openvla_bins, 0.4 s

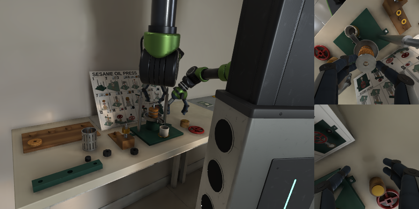R 111 42 1066, -11 89 44, 96 -1 27, 76, tips 0 -47 146, 12 46 147, -12 46 147. L -15 -25 897, -8 95 31, -99 -11 10, 40, tips 0 28 145, 12 -29 146, -12 -29 146. Base. Camera 1242, 8 -95 -31

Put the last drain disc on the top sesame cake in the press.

128 128 128 128 128 128 154 128 128 128 128 128 128 128 128 128 126 146 133 127 128 127 52 128 128 128 128 128 128 128 128 128 128 128 128
